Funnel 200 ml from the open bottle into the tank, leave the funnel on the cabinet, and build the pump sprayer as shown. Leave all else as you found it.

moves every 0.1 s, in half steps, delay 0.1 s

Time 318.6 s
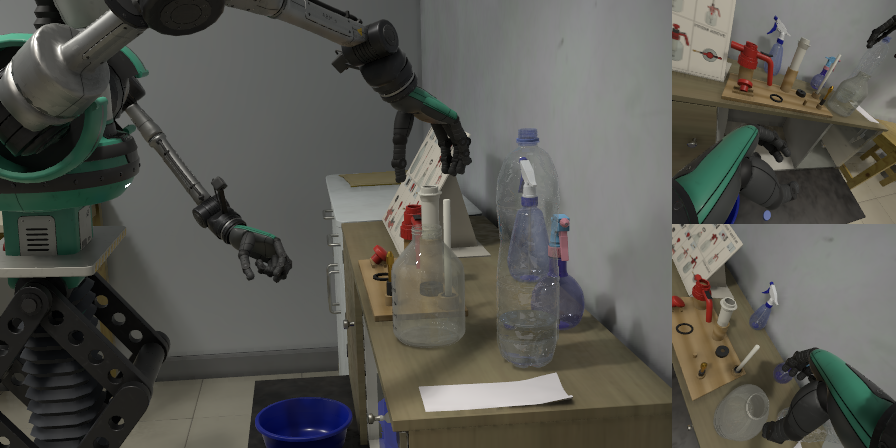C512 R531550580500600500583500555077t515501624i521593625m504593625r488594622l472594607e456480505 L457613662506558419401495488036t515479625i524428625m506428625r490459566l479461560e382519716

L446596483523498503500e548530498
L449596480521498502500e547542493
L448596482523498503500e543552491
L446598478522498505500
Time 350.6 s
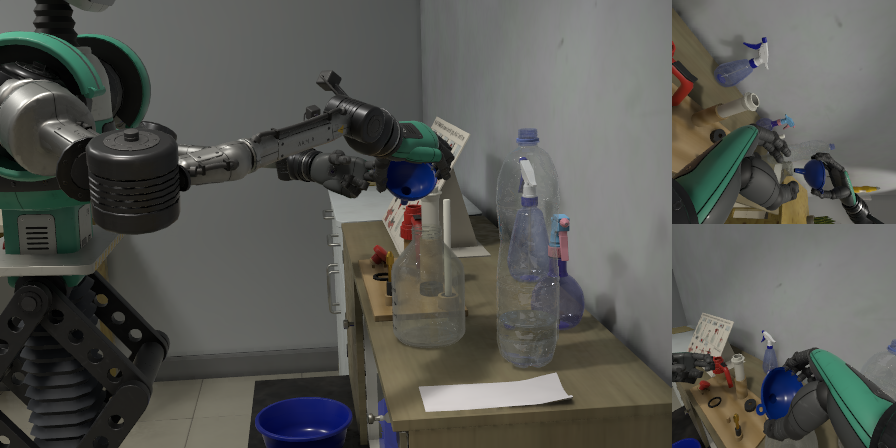C512 R524550580496576565588472539074t515504625i521592625m504594625r487591622l473591608e446532479 L508554629518484403407465488035t515478624i524428626m506429626r490460566l479461559e399550707

R512494502460496497500
R512494504460496497500t501513500r501497500
R512494504460498497500
R512494504460496497500
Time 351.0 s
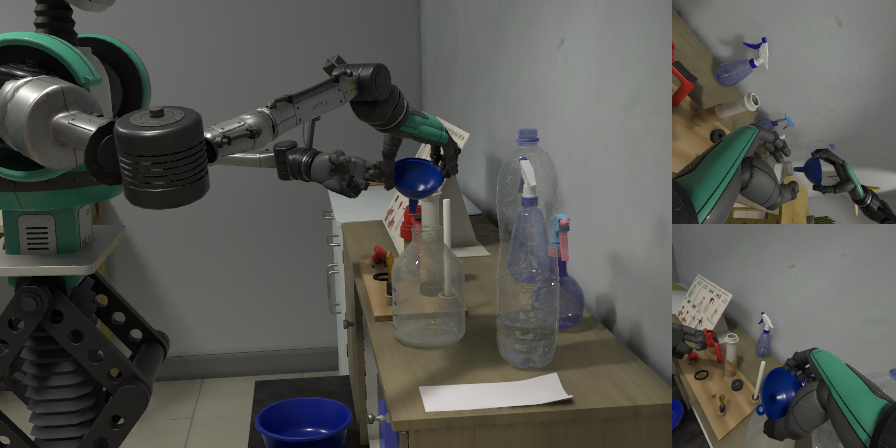C512 R527550580497591541586481548074t515504625i521592625m504594625r487591622l473591608e453527485 L508554629518484403407465488035t515478624i524428626m506429626r490460566l479461559e399550707

R512496504460496499500
R512498504462496499500
R512498504464498497500
R510496502470498497500e523470533
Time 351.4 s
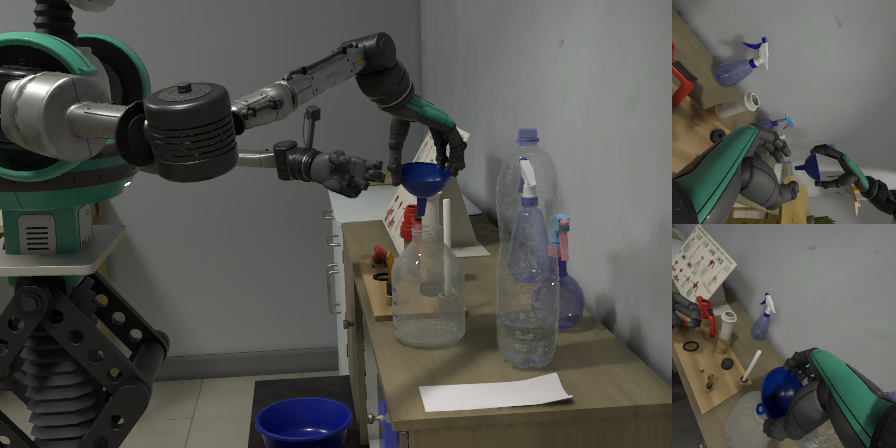C512 R530550580498599514584494553073t515504625i521592625m504594625r488591622l473591608e460521493 L508554629519484403407465488035t515478624i524428626m506429626r490460566l479461559e399550707

R506496502482498497500
hold
R500500500498500500500
hold
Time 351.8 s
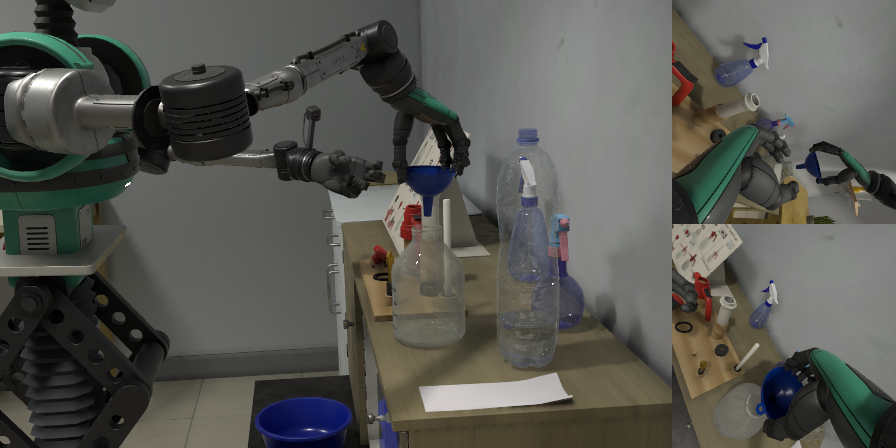C512 R531550580500600500584500555073t515504625i521592625m504594625r488591622l473591608e463517498 L508554629518484403407465488035t515478624i524428626m506429626r490460566l479461559e399550707

hold
hold
R494522502498500494500
R490544504496500488500
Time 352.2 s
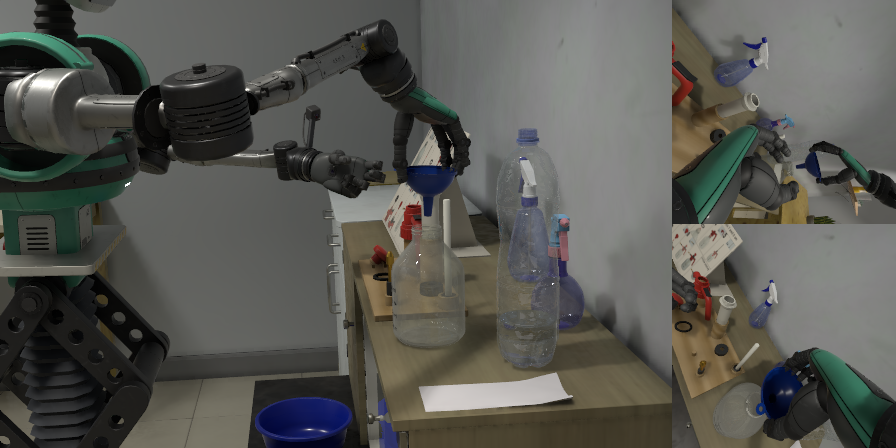C512 R532550580501600499584500555073t515504625i521592625m504594625r488591622l473591608e463517498 L508554629518484403407465488035t515478624i524428626m506429626r490460566l479461559e399550707

R492550502496500490500
R496542502498500494500
R498538500
R498536500t500509500i499493501r500498500
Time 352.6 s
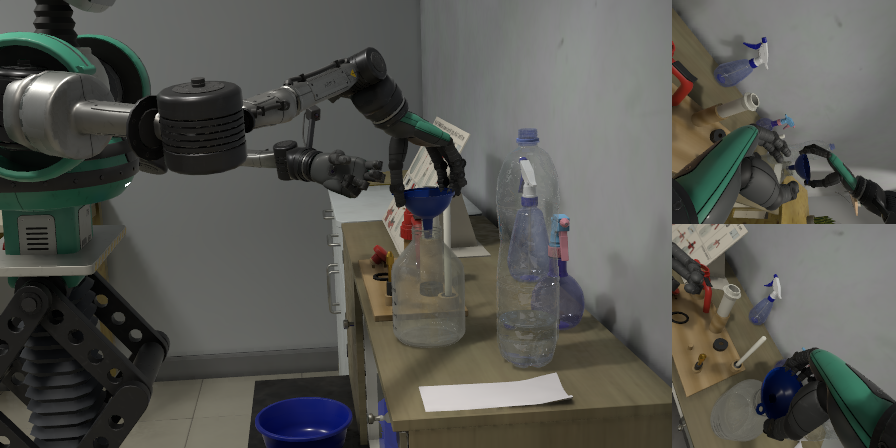C512 R530559580507600497584496555073t515504625i521592625m504594625r488591622l473591608e462521496 L508554629518484403407465488035t515478624i524428626m506429626r490460566l479461559e399550707

R500522500t500503500i500498500m500499500r500499500
Rt500499500i500501500m500501500r500501500
Rt500499500i500501500m500502500r500502500l500501499
Rt500499500i500502500m500503500r500502500l500502499
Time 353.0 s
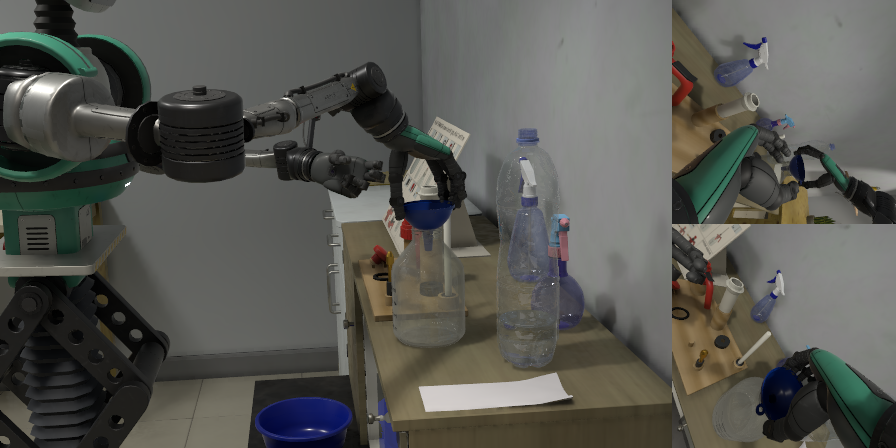C512 R530563580507600497584496555076t515502624i521593625m504594625r487591622l473591608e461523496 L508554629518484403407465488035t515478624i524428626m506429626r490460566l479461559e399550707

Rt500498500i500502500m500503500r500503500l500504499
Rt500493500i500505500m500506500r500507500l500507497
Rt500487499i500510499m500510500r500509500l500510495
Rt500488499r500511500l499510495
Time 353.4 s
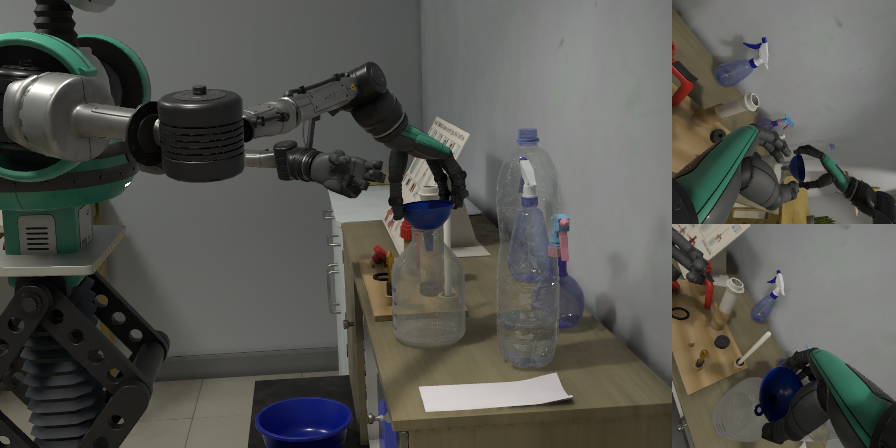C512 R530563580507600497584496555086t515498624i521598625m504600626r487597622l473595607e461523496 L508554629518484403407465488035t515478624i524428626m506429626r490460566l479461559e399550707

Ri500506499r500508500
Rr500505500
Rl500501499
hold
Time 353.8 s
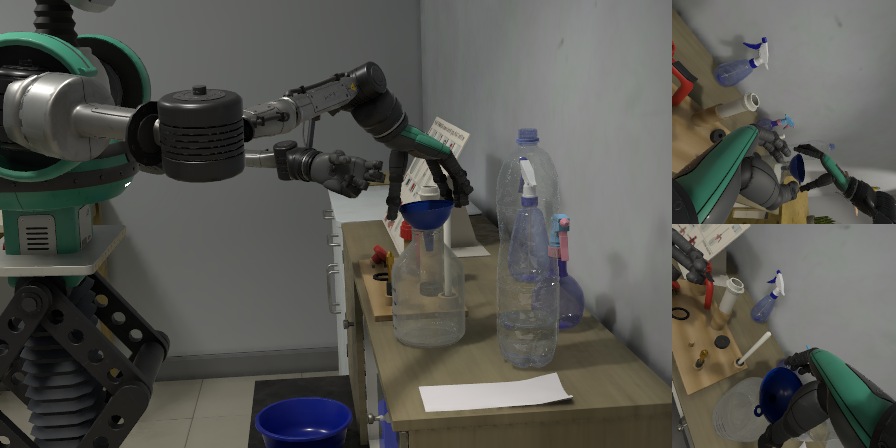C512 R530563580507600497584496555096t515488623i522606624m504606626r487606622l472605602e461523496 L508554629518484403407465488035t515478624i524428626m506429626r490460566l479461559e399550707

hold
R498476500l500500501
R498456498502502500500l500501500
R498452488512508496500l500500501
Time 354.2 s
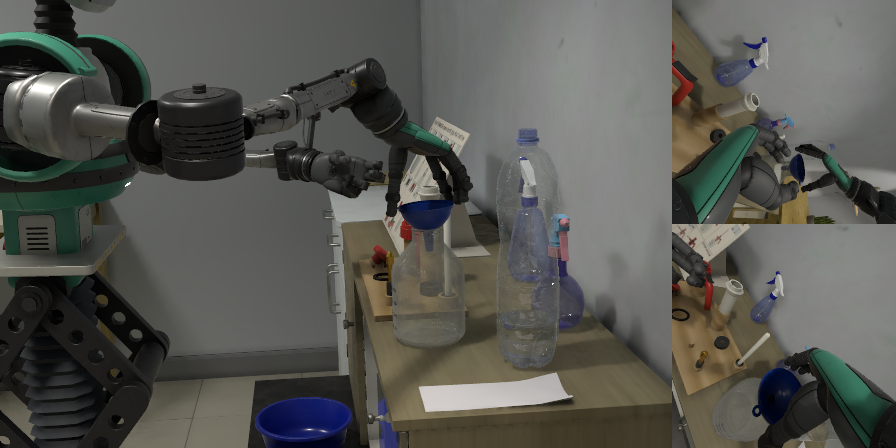C512 R530560580507600498584495555096t515488623i522606624m504606626r487607622l472605602e462523496 L508554629518484403407465488035t515478624i524428626m506429626r490460566l479461559e399550707

R495466476522516495500e475496463
R493482466528522493500e464504451
R493494464530522493500
R493504464532522493500
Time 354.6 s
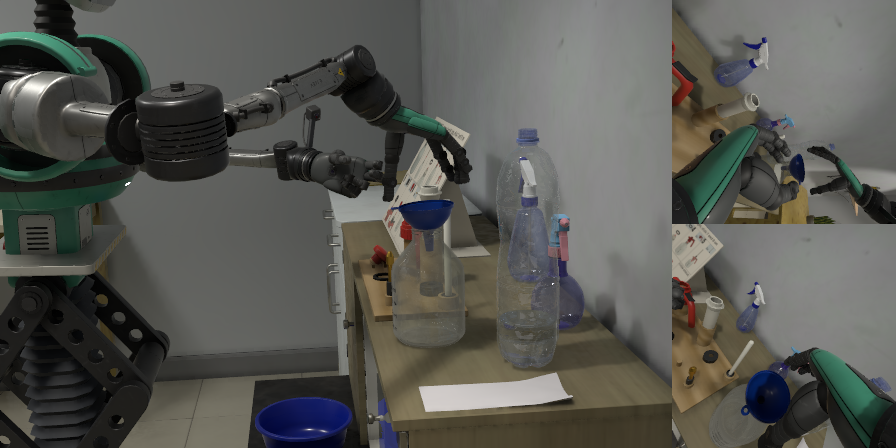C512 R530554576511599512589485543096t515488623i522606624m504606626r487607622l472604602e457521489 L508554629518484403407465488035t515478624i524428626m506429626r490460566l479461559e399550707

R495506466532522493500l500499501
R495508468530522493500
R493508468530522495500l500501500
R493512466532522495500
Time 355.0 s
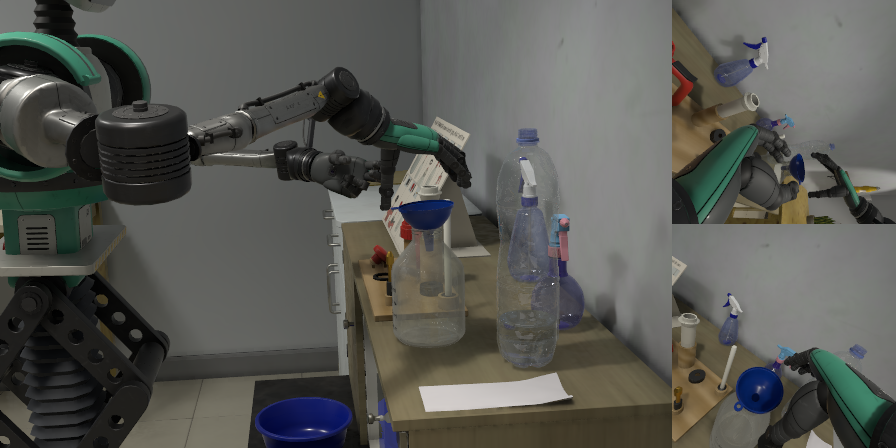C512 R529555570519593532593473523096t515488623i522606624m504607626r487607622l472604603e448526480 L508554629518484403407465488035t515478624i524428626m506429626r490460566l479461559e399550707

R495514466532522493500
R495516468532520493500
R495516470532520493500
R497520470532520495500
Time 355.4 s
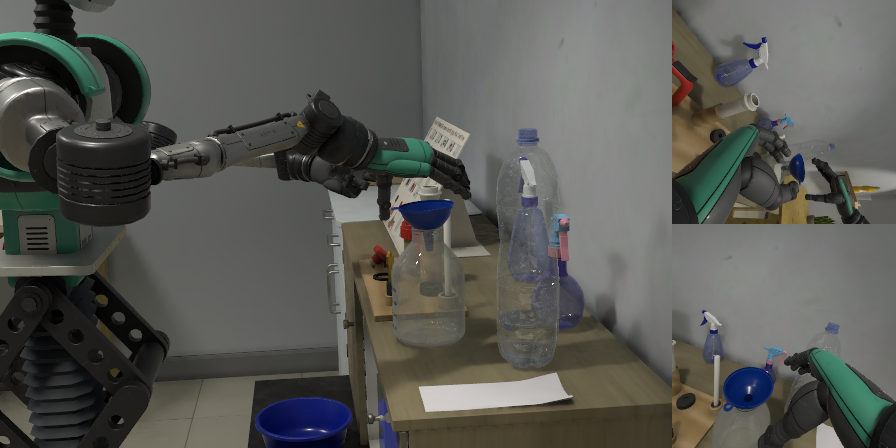C512 R528558563528583549594467502096t515488623i522606624m504607626r487607622l472604603e439530473 L508554629518484403407465488035t515478624i524428626m506429626r490460566l479461559e399550707

R497520470532520495500
R499520470534522493500
R501522470534522493500
R505524470532520493500
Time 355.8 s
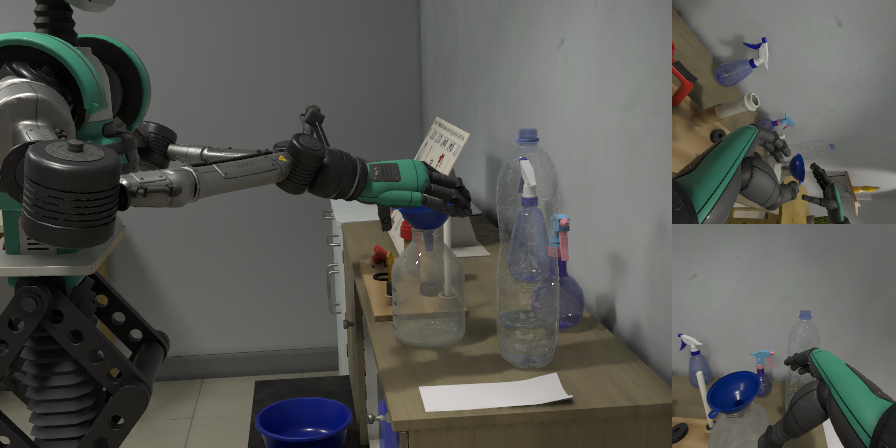C512 R529561558539568562592466479096t515488623i522606624m504607626r487607622l472604603e431534469 L508554629518484403407465488035t515478624i524428626m506429626r490460566l479461559e399550707

R507524470532520493500
R509524472534520493500
R513524472534522495500e482538507
R515524472534522493500e486542514
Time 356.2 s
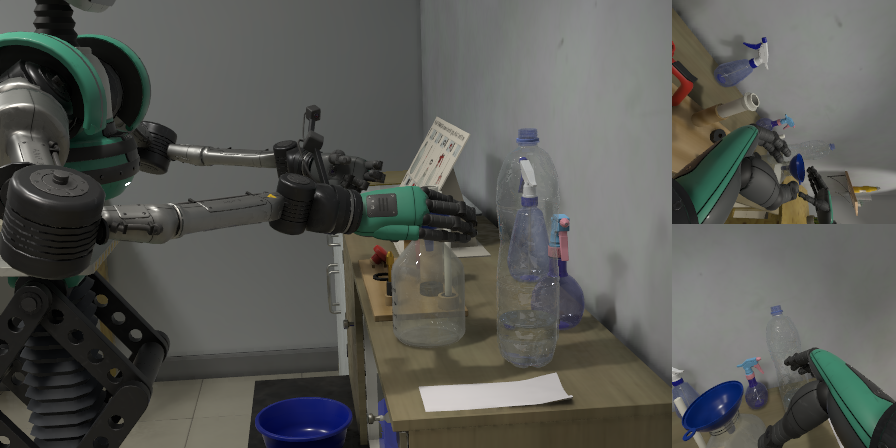C512 R531566552551551569586470459096t515488623i522606624m504607626r487607622l472604603e425541469 L508554629518484403407465488035t515478624i524428626m506429626r490460566l479461559e399550707

R517522475532522493500e485552520
R519522477532520493500e479570531
R523520477532520491500e474586545
R527520475534520491500e472596561
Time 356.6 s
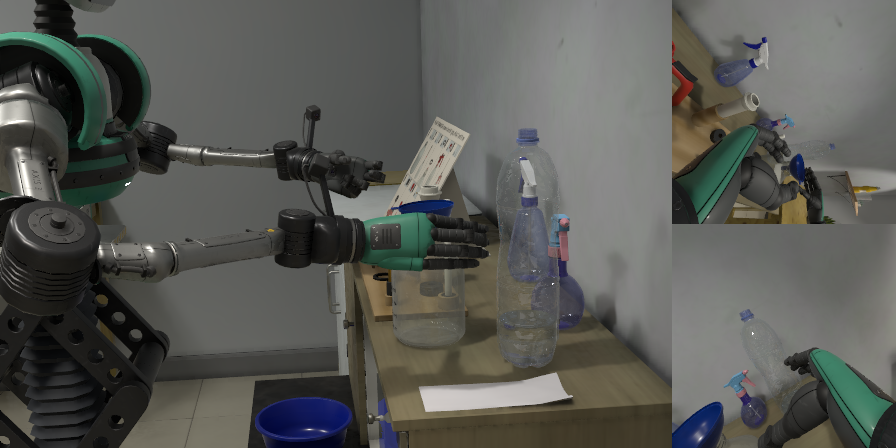C512 R535569547563532571578479441096t515488623i522606624m504607626r487607622l472604603e422551473 L508554629518484403407465488035t515478624i524428626m506429626r490460566l479461559e399550707

R529520473534522491500e471600577
R531518475532522491500e475598595
R533516475530522491500e480590609
R533514479530520493500e488576614
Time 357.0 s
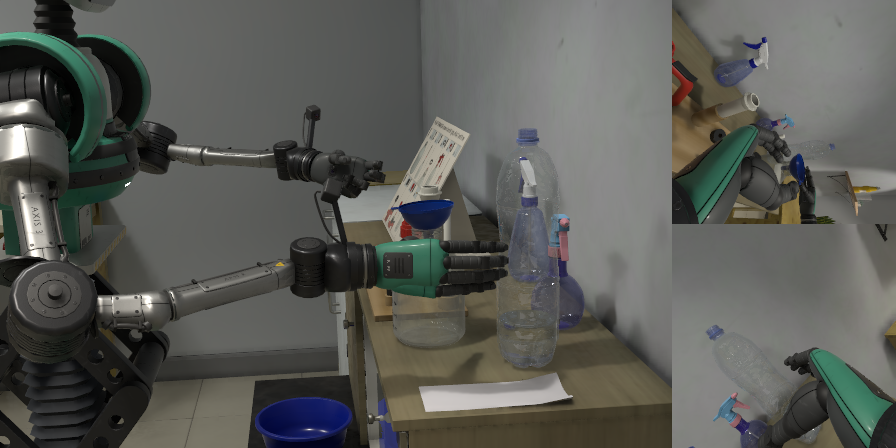C512 R542572541574512566567490426096t515488623i522606624m504607626r487607622l472604603e416571488 L508554629518484403407465488035t515478624i524428626m506429626r490460566l479461559e399550707

R529514483526516493500e494556606
R516508491516510495500e498532568
Re499512528
hold
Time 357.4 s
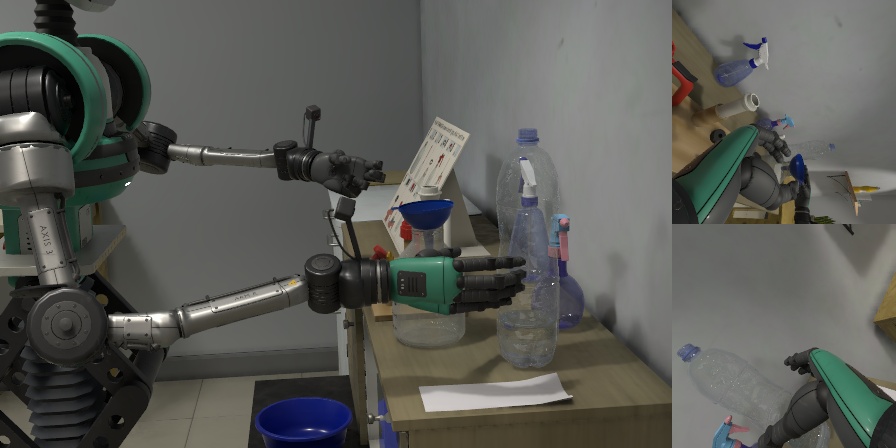C512 R547574538580500559559500420096t515488623i522606624m504607626r487607622l472604603e414583507 L508554629518484403407465488035t515478624i524428626m506429626r490460566l479461559e399550707

hold
R500498500
hold
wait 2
R522498511e519502521
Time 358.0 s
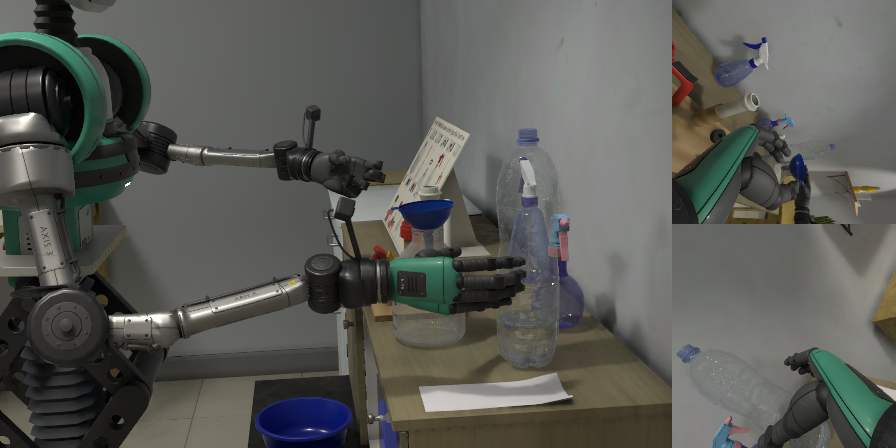C512 R547574538581499559559500419096t515488623i522606624m504607626r487607622l472604603e414583507 L508554629518484403407465488035t515478624i524428626m506429626r490460566l479461559e399550707

R543496523e539504543
R559494534e554504564
R563496538e558498564
R559496536
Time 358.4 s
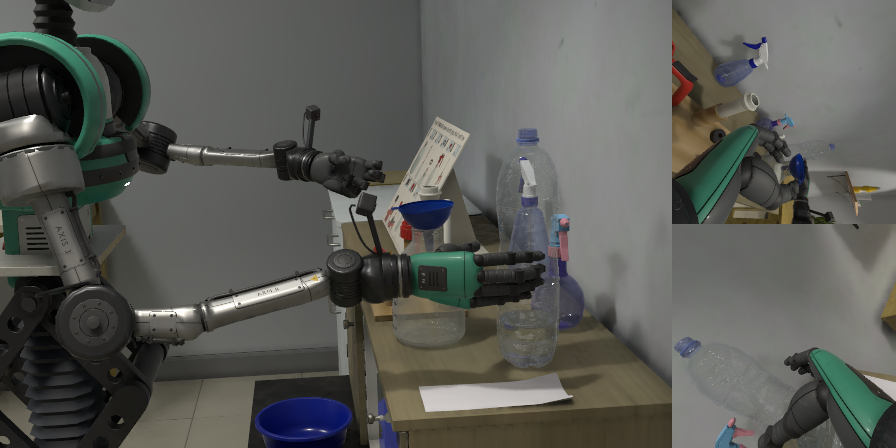C512 R556574543580499559559500420096t515488623i522606624m504607626r487607622l472604603e420584515 L508554629519484403407465488035t515478624i524428626m506429626r490460566l479461559e399550707

R551496532
R543498525
R535498525
R521500517
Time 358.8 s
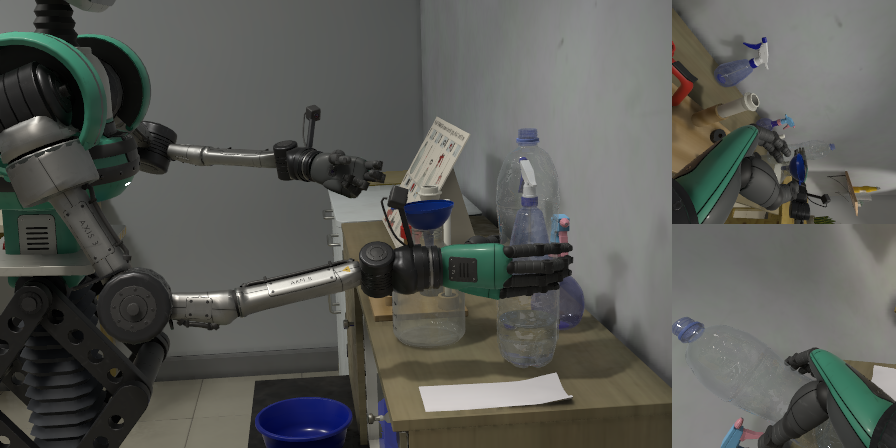C512 R566573550580499559559500420096t515488623i522606624m504607626r487607622l472604603e430581526 L508554629519484403407465488035t515478624i524428626m506429626r490460566l479461559e399550707

hold
hold
Rt500507501i499497501m500497500r500497500l500499500
Rt500510502i499495502m500495500r500495500
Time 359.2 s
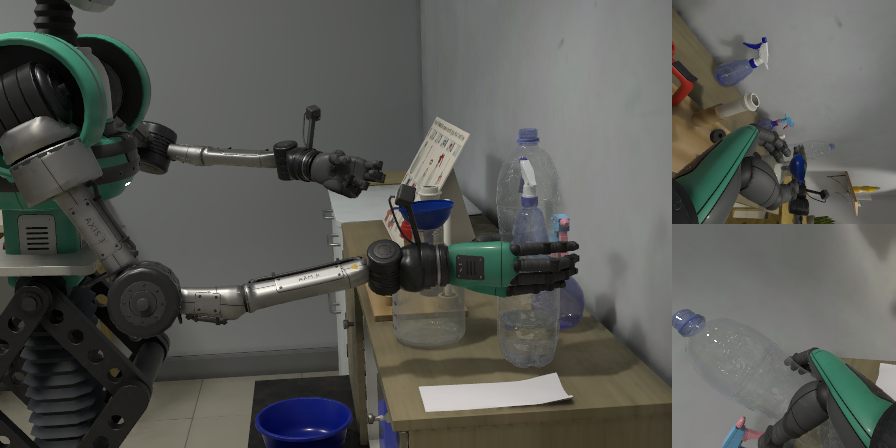C512 R568573551581499559559500419096t515488623i522606624m504606626r487607622l472604602e433580529 L508554629518484403407465488035t515478624i524428626m506429626r490460566l479461559e399550707

Rt500509501
Rt499501501i500496501m500495500r500496500
Rm500495500r500495500
Ri500503499
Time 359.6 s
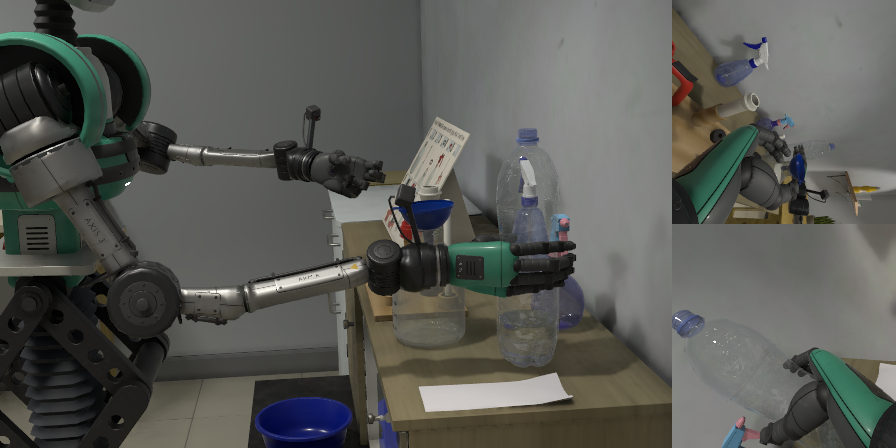C512 R568573551581500559559500419091t516495624i521599626m504601625r487602622l473601604e432581529 L508554629518484403407465488035t515478624i524428626m506429626r490460566l479461559e399550707

Rt500501500i500506498m500495500r500495500
Rm500495500r500495500
Rm500495500r500495500
Rm500495500r500495500
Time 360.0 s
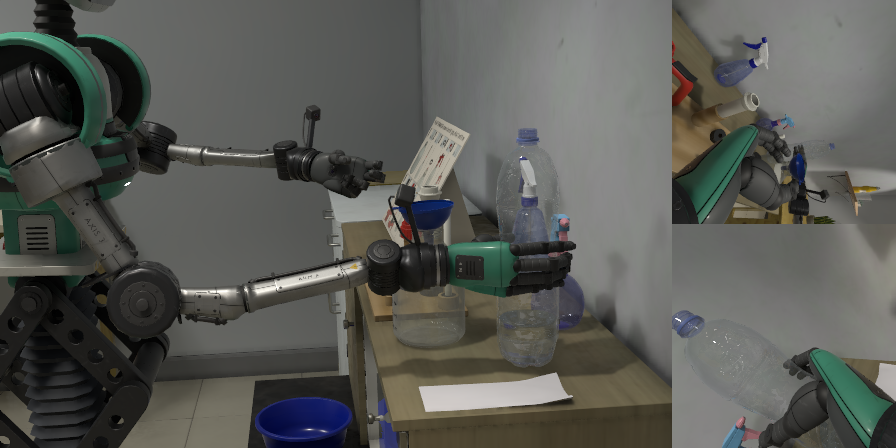C512 R568573551581500559559500419091t515491624i521600626m504594625r488595622l473601604e432581529 L508554629518484403407465488035t515478624i524428626m506429626r490460566l479461559e399550707

Rm500495500r500495500
Rm500495500r500495500
Rm500495500r500495500
Rm500495500r500495500
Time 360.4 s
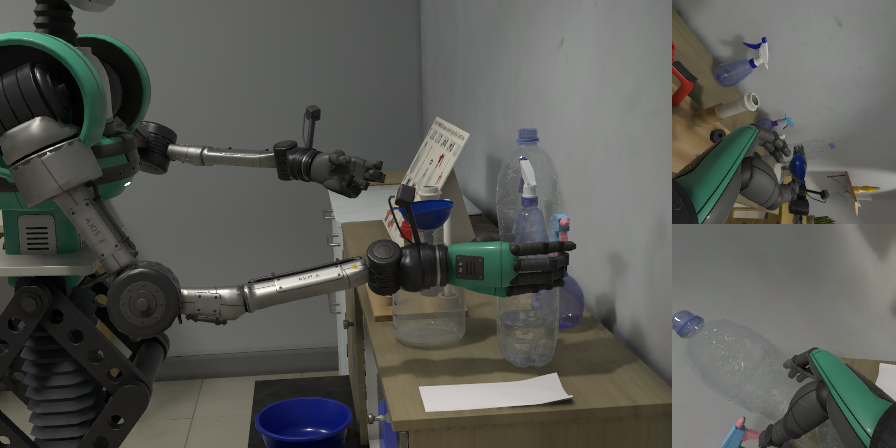C512 R568573551581500559559500419088t516491624i521601626m504588625r488589622l473601604e432581529 L508554629518484403407465488035t515478624i524428626m506429626r490460566l479461559e399550707

Rm500495500r500495500
Rm500495500r499500500
Rm500495500r500501500
Rm500495500
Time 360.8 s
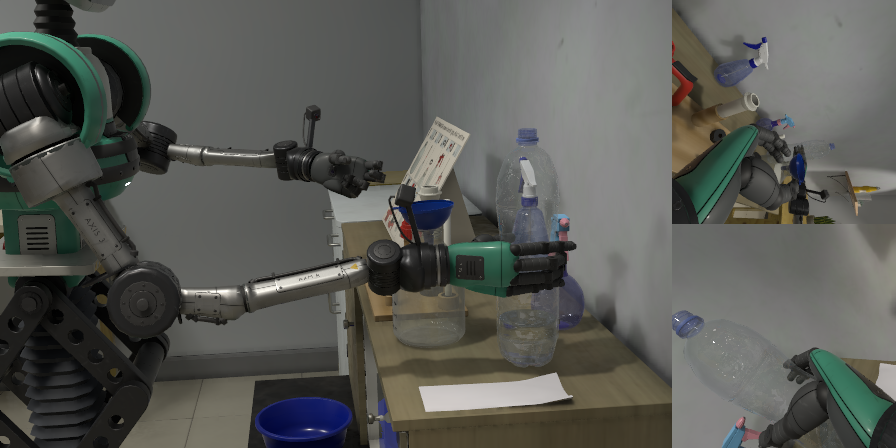C512 R568573551581500559559500419086t515491624i521601626m504583626r487586622l473601604e432581529 L508554629518484403407465488035t515478624i524428626m506429626r490460566l479461559e399550707

Rt500518503i500496501m500497499l499498501
Rt501536502i500486503m500493498l499497502
Rt502549498i500479503m500489497r500498500l499496502
Rm500486497r500495500l500496502
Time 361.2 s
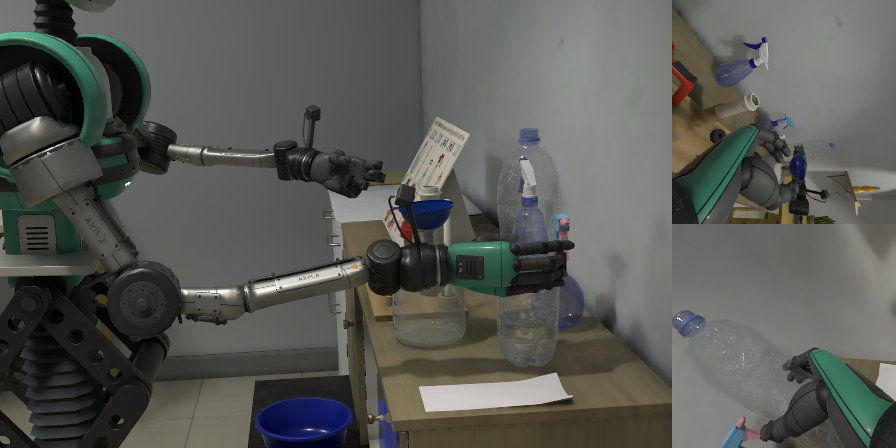C512 R568573551581499559559500419074t516500625i521596627m504583625r488588622l472599605e432581529 L508554629518484403407465488035t515478624i524428626m506429626r490460566l479461559e399550707

Rt500539496i500482502m500484497r500492500l500497501
Rr500494500
Rr500499500l501496502
R500496500r500501500l501495502
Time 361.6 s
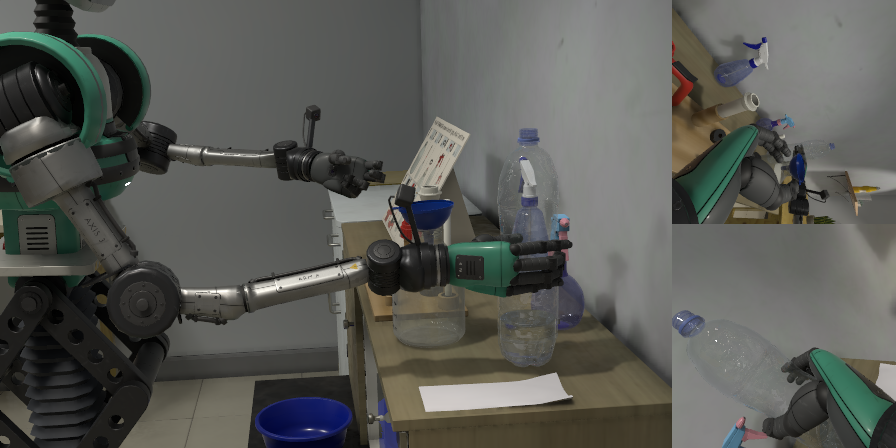C512 R568573551581499559559499419066t516505625i521592628m504580625r487584622l473597606e432581530 L508554629518484403407465488035t515478624i524428626m506429626r490460566l479461559e399550707

R498478500500500502500
R496460496496500502500t500536496l500498501
R482456489482500501500
R466468485470500505500e487490420
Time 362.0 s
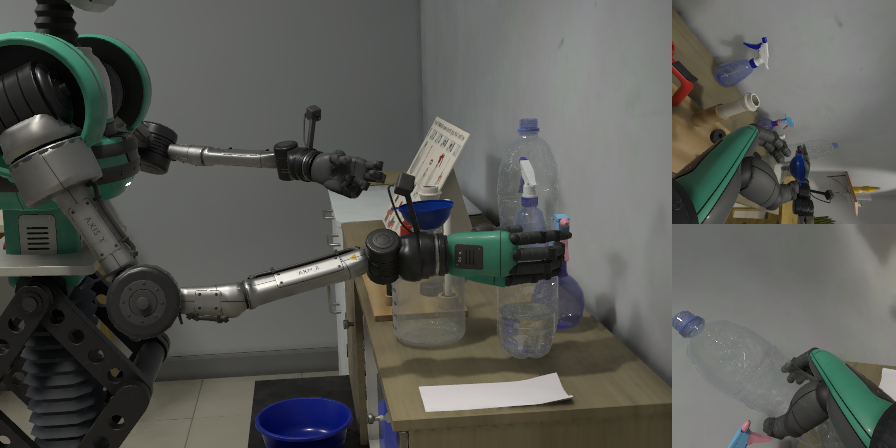C512 R568569551581502559559498419065t515506625i521592628m504580625r487585622l473596607e433580525 L508554629518484403407465488035t515478624i524428626m506429626r490460566l479461559e399550707

R457480483464500507500e481486411
R455484482462500507500
R457488483460500509500
R458488485460498509500
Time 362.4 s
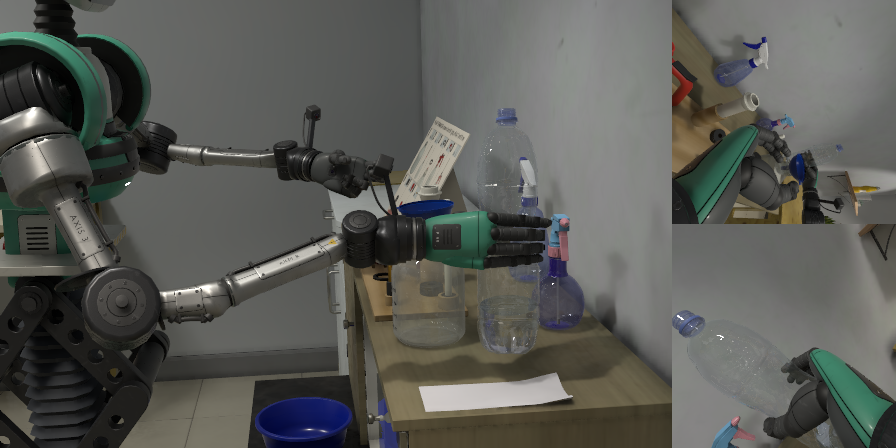C512 R559566547581519556559480422065t515506625i520591628m504580625r487585622l472596607e430578509 L508554629518484403407465488035t515478624i524428626m506429626r490460566l479461559e399550707

R458488485460498507500
R457486483460500507500
R457486483460500507500e484466439
R457488483460500507500e486462439
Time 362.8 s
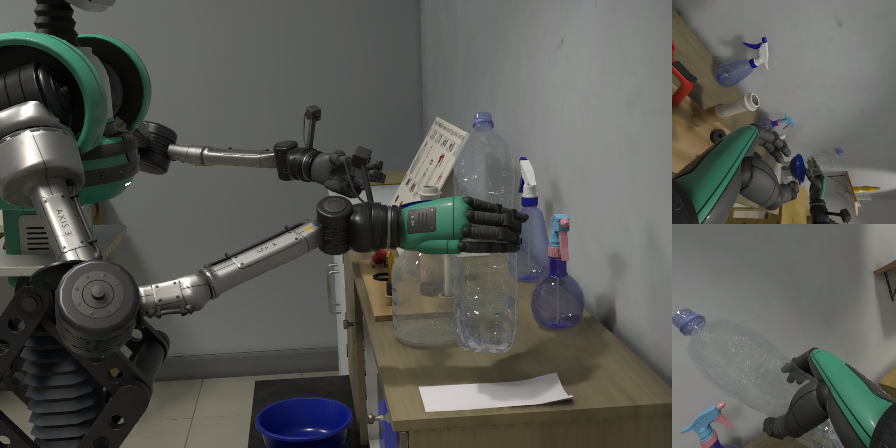C512 R550564543579538548560462430065t516506625i520591628m504580625r487585622l473595607e426573497 L508554629518484403407465488035t515478624i524428626m506429626r490460566l479461559e399550707

R459488483460500509500
R458488485460500509500
R458486485458498509500
R456488485458498509500t498536496i500486501m501487497l501498501
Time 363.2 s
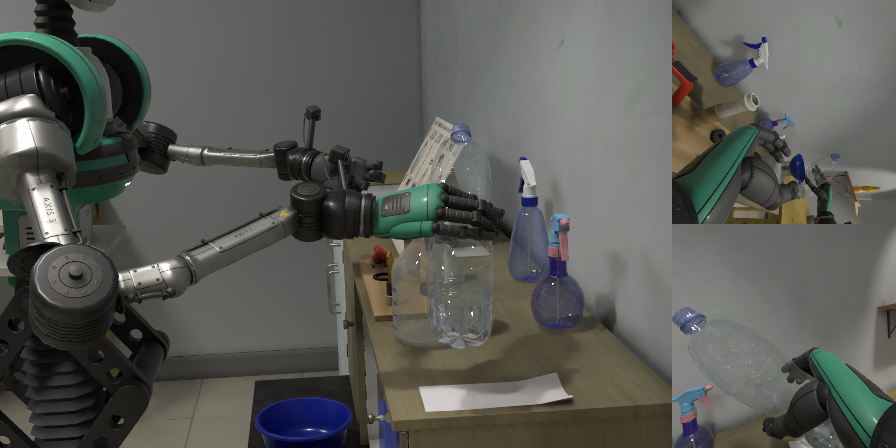C512 R542563539577553535562447443065t517506625i520591628m504580626r487585622l473595607e423566485 L508554629518484403407465488035t515478624i524428626m506429626r490460566l479461559e399550707

R456490485460500507500
R456490487460500507500
R458490487460500509500
R462488487460500509500e493458468
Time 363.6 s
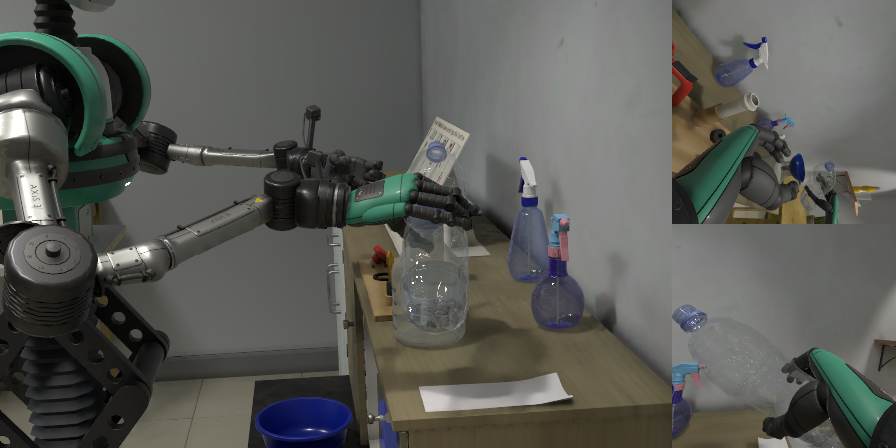C512 R533562535575564519565435460065t517506625i519592628m505580626r488585622l473594607e420559477 L508554629518484403407465488035t515478624i524428626m506429626r490460566l479461559e399550707

R472490491468500507500e499466476
R484488495476500505500
R492490498482500503500
R496488498484500503500
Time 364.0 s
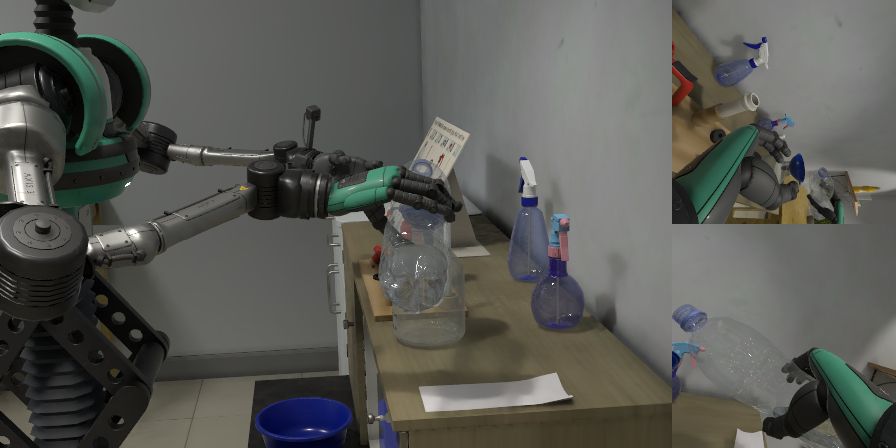C512 R528560532573569505567431473065t517506625i519591628m505580626r488585622l473594607e419553473 L508554629518484403407465488035t515478624i524428626m506429626r490460566l479461559e399550707

R498488502484500503500t496536496i501486501
R498486502484500503500
R498486502484500503500
R498486500484500503500i501486501l501500500
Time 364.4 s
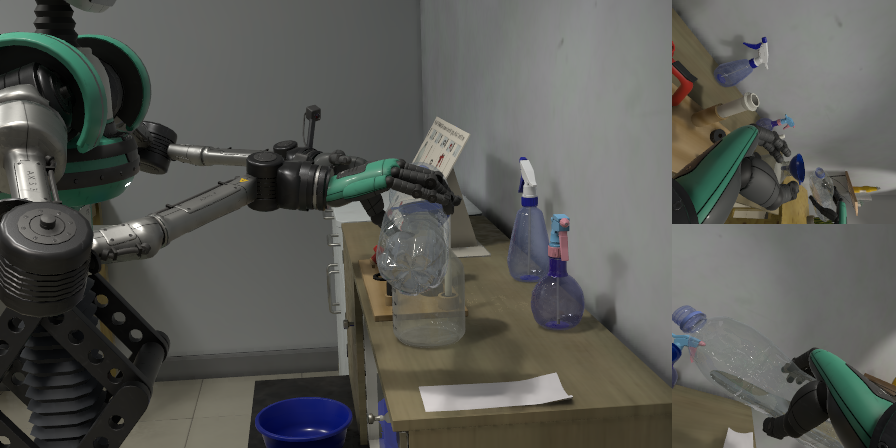C512 R528559532571570498568430480065t516506625i520591628m505580626r488586622l473594607e421552472 L508554629518484403407465488035t515478624i524428626m506429626r490460566l479461559e399550707

R500490500
hold
Rr500499500l499500500
hold
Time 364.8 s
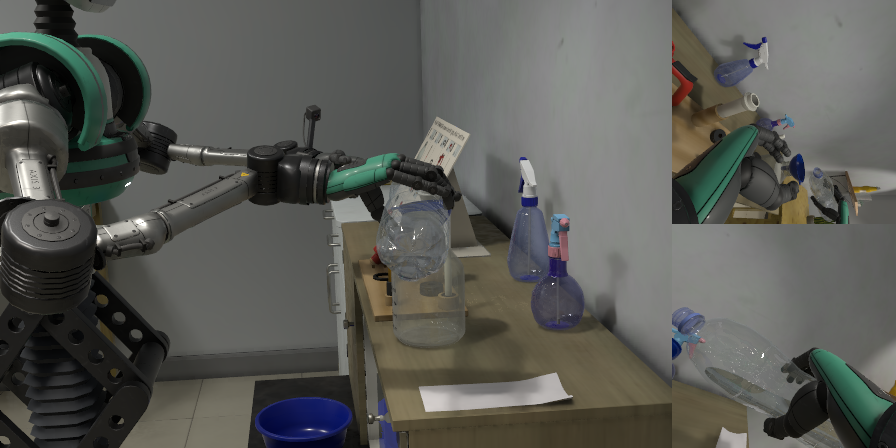C512 R528557532571570494569429484065t515506625i520591628m505580626r488586622l474595607e422551473 L508554629518484403407465488035t515478624i524428626m506429626r490460566l479461559e399550707

hold
R498494502496500502500
R498492504494500502500
R498490506492502502500
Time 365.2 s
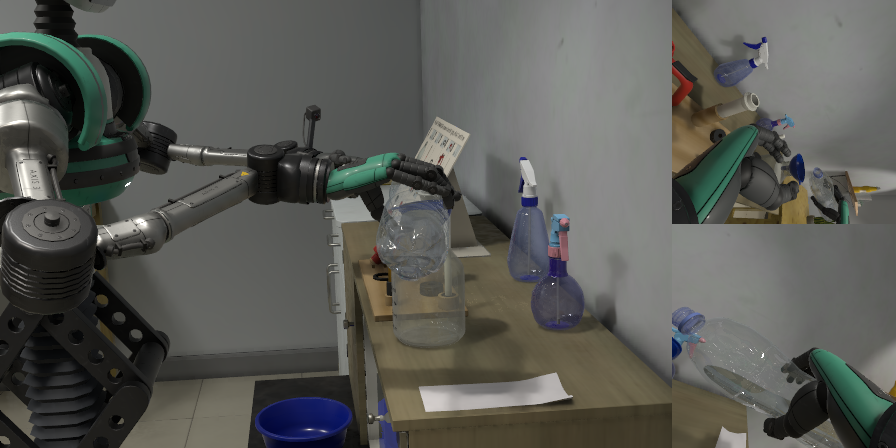C512 R528557532570571494569430485065t515505625i520591628m505580626r488586622l473595607e422551473 L508554629518484403407465488035t515478624i524428626m506429626r490460566l479461559e399550707

R498490506492502502500
R498490504492502502500
R498488504
R498490504494502502500
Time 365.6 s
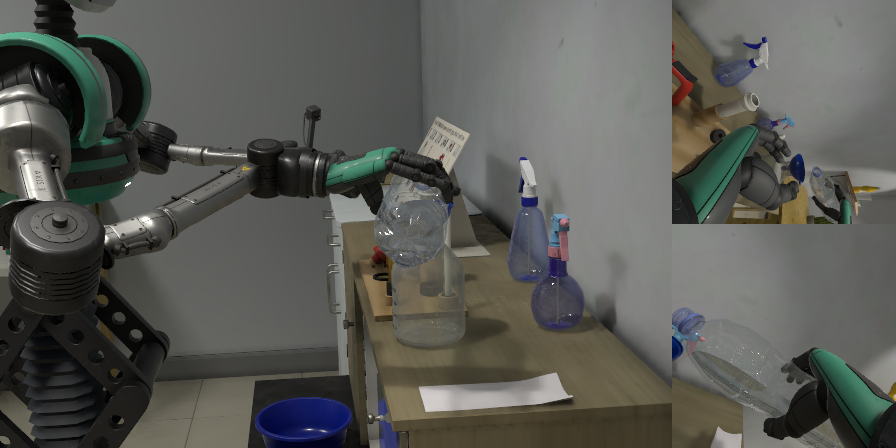C512 R528556533570571490570429487065t515505625i520591628m505580626r488586622l473595607e424552474 L508554629518484403407465488035t515478624i524428626m506429626r490460566l479461559e399550707

R498490504492502502500
Rt503541493i500484500m500486496r500494499l499497501
Ri500483499
hold
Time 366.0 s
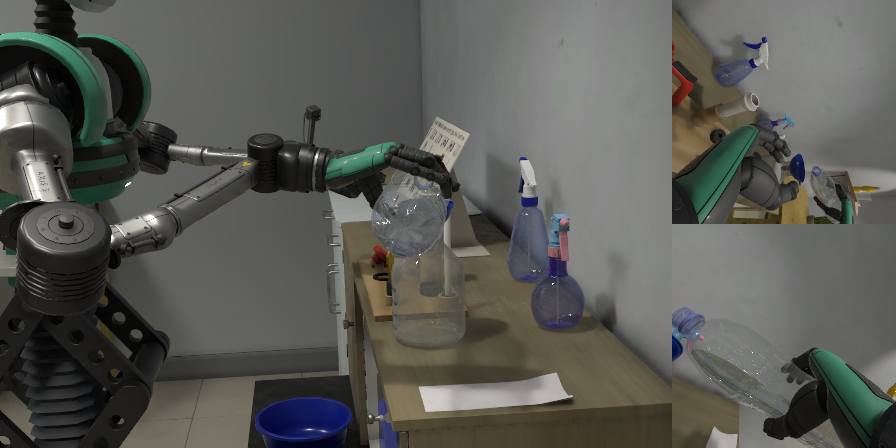C512 R527554533569571486570429489064t517506625i520590628m505579626r488584622l473594607e425552475 L508554629518484403407465488035t515478624i524428626m506429626r490460566l479461559e399550707

Ri500483498m500486496r500494500l499496501
Rt498540491i500486498m500483496
Rt497541491i501486498m500481496l501496501
Rt496541490i501486498m500480496
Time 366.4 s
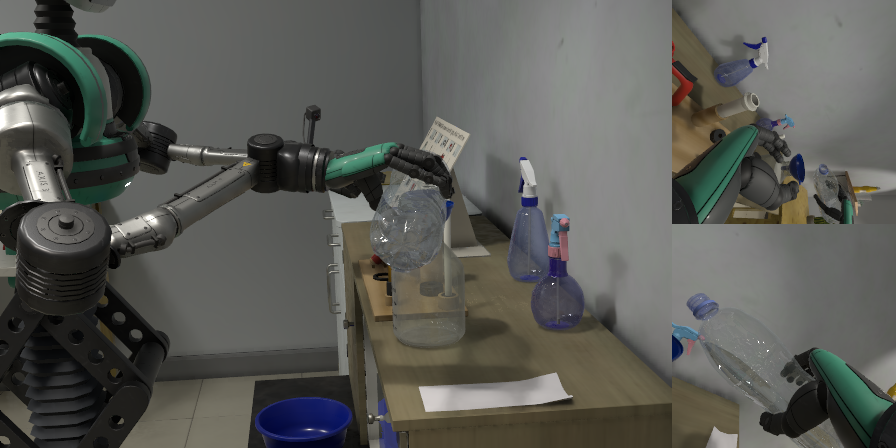C512 R527554533569571486570429489057t524510625i519582627m505580626r487583622l471591609e425552475 L508554629518484403407465488035t515478624i524428626m506429626r490460566l479461559e399550707

Rt495542489i501485498m500478495
Rt495543488i501484497m500476494r501494499
Rt494544488i502483497m500476494
hold
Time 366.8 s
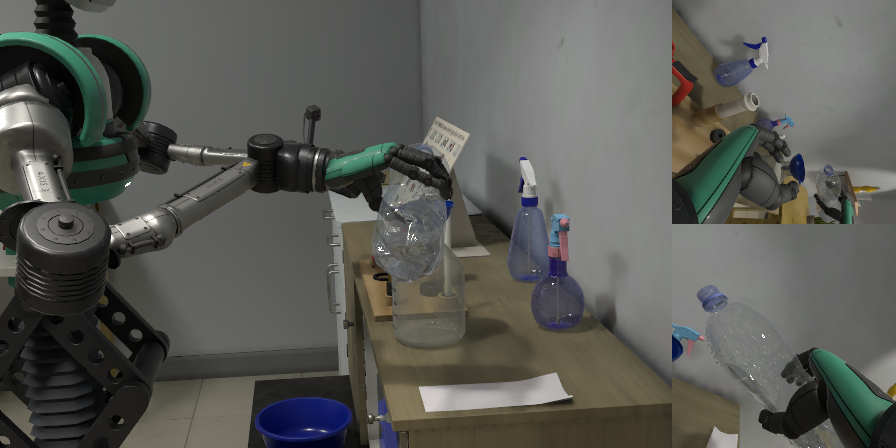C512 R527554533569571487570429489054t526511624i518581625m504579626r487582622l472588610e425552475 L508554629518484403407465488035t515478624i524428626m506429626r490460566l479461559e399550707

Rt494544488i502482498m501475494
hold
hold
Rt494545487m501474492r500494499
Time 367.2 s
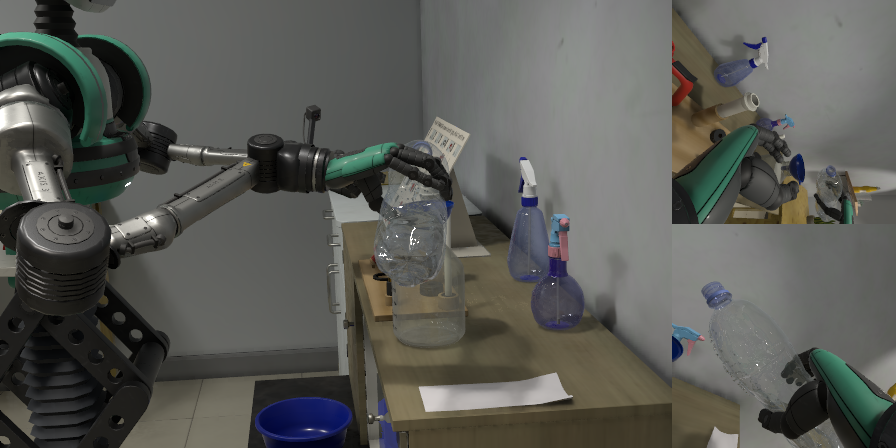C512 R527554533569571487570429489053t527511624i519581625m504579628r488582622l472587610e425552475 L508554629518484403407465488035t515478624i524428626m506429626r490460566l479461559e399550707

hold
hold
hold
hold
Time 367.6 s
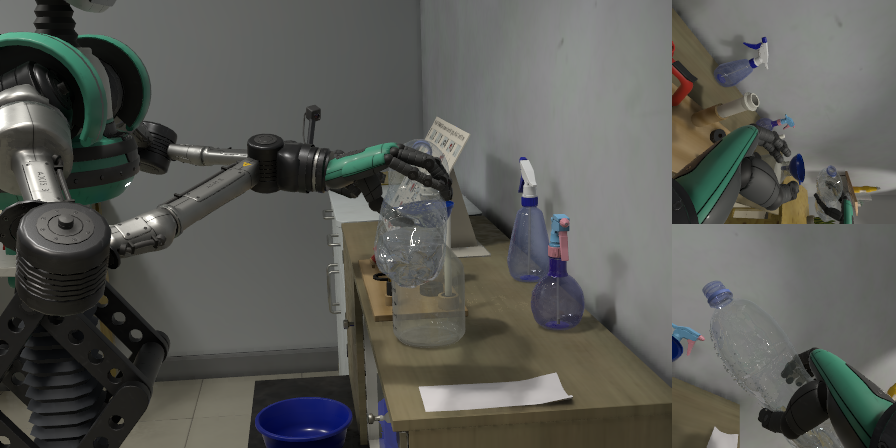C512 R527554533569571487570429488053t527512624i519581625m504578628r487582622l473587610e425552475 L508554629518484403407465488035t515478624i524428626m506429626r490460566l479461559e399550707

hold
hold
hold
hold
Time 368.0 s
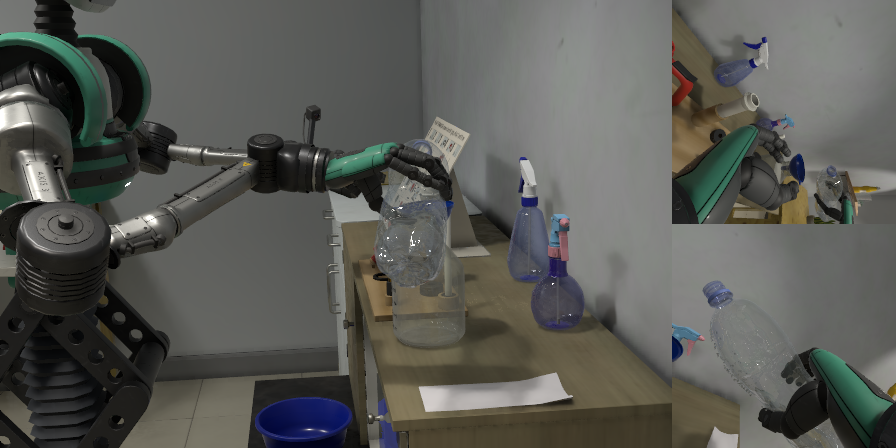C512 R527554533569571487570429488053t527512624i519581625m504578628r487582622l473587610e425552475 L508554629518484403407465488035t515478624i524428626m506429626r490460566l479461559e399550707

hold
hold
R498494502496500500500
hold
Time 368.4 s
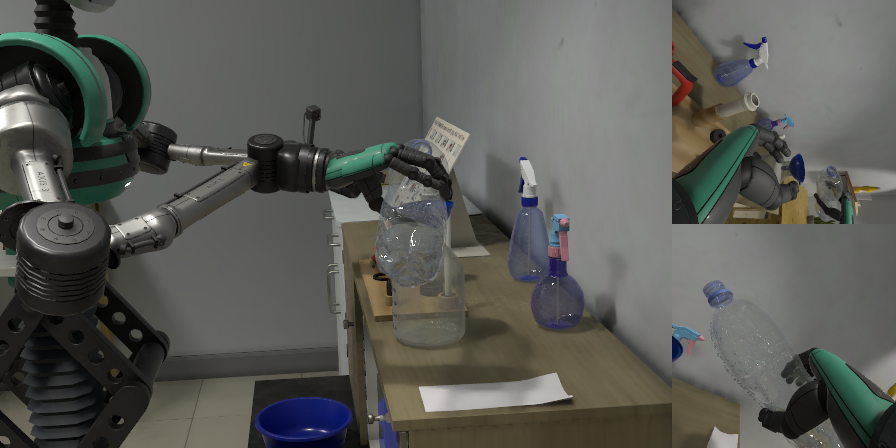C512 R527554533569571487570429489053t527512624i519581625m504578628r487582622l473587610e425552475 L508554629518484403407465488035t515478624i524428626m506429626r490460566l479461559e399550707

R498494502496500502500
R500496500496500502500
R500494500
R498496500496500500500
